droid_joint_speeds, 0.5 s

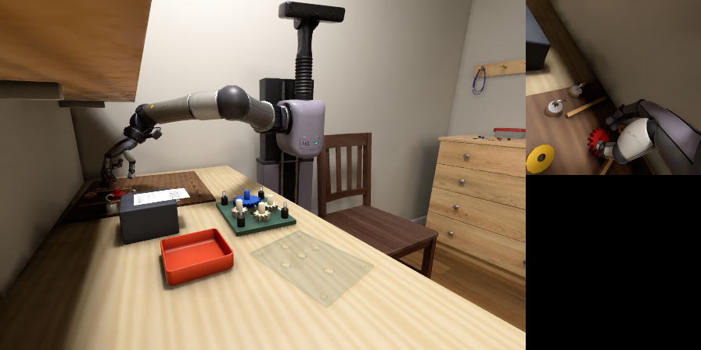R joints 103 32 -92 103 -64 70 107, 146 -647 859, 0 1 -100, 34 -94 -1, 28, tips 13 19 104, 20 60 105, 6 60 105, -8 34 55. Torso joints 645. Base. Camera 945 -478 1043, -92 32 -25, 33 95 0

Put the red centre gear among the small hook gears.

[-0.02, 0.09, 0.06, -0.09, 0.00, -0.09, 0.09, 0.65, 0.000, 0.000, 0.000, 0.000, 0.000, 0.000, 0.000, 0.000, 0.000, 0.000, 0.000, 0.000, 0.000, 0.000, 0.000, 0.000]
